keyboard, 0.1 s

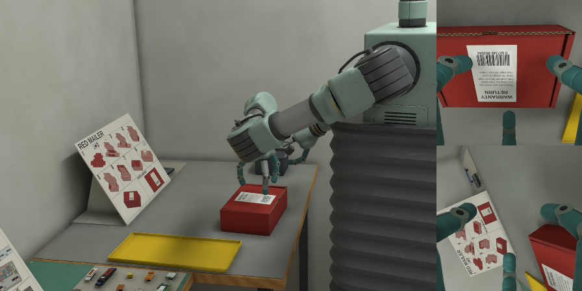R 185 573 1880, -67 58 46, -2 61 -79, 81, tips 0 -50 147, 42 24 147, -41 24 147. L 99 608 1667, -2 100 4, 17 4 -99, 94, tips 0 55 147, 47 -27 147, -48 -28 147. Base. Camera 1520, -1 28 96, 100 5 0

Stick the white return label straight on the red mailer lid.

R> z15 L> a8 r4 s22 i1 e1 j1 z2
